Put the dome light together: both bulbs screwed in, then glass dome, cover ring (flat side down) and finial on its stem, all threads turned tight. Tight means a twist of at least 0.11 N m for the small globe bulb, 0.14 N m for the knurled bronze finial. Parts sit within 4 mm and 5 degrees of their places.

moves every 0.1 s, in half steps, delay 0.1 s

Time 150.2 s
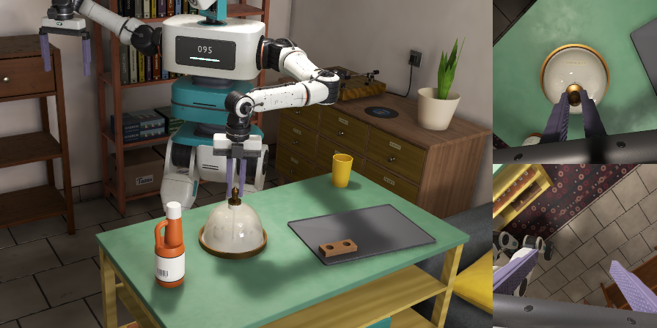C525 R363635716500600500403500523128e353589787 L503689617500600500600500491020e564621660

L502508500500610502500
L502508500500610502500e502502500
L502508500500610502500e504494500
L502508500500608502500
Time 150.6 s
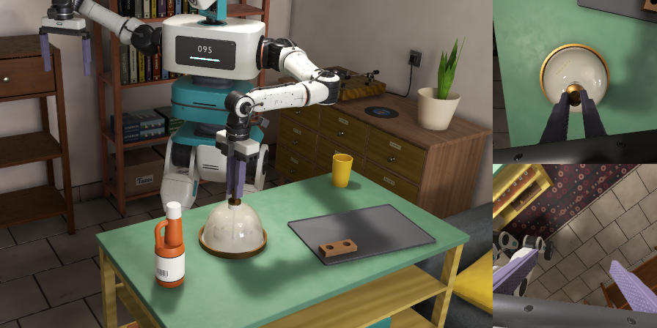C525 R363635716500600500403500523128e353589787 L503689617500600500559500419020e564621660

L502508500500608500500
L502508500500610500500
L502508500500610500500
L502508500500608500500e500500500
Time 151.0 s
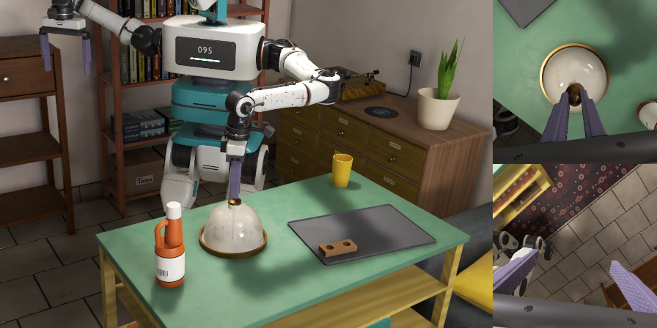C525 R363635716500600500403500523128e353589787 L503689617500600500480500402020e565621660

L502508500500608500500e500498500
L502508500500610500500e500500500
L502508500500610500500
L502508500500610500500
